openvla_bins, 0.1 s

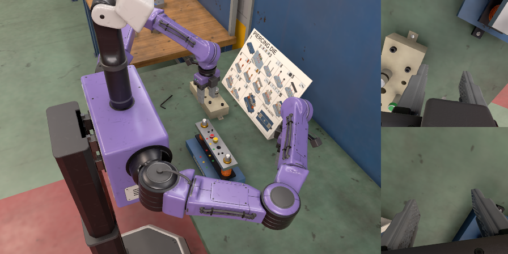R 321 98 1195, 1 70 71, -53 61 -59, 72. L 64 -120 1396, 1 71 71, -79 44 -43, 46. Base. Camera 1077, -1 -70 -71

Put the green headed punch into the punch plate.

128 128 128 128 128 128 195 126 116 146 128 123 123 124 128 128 128
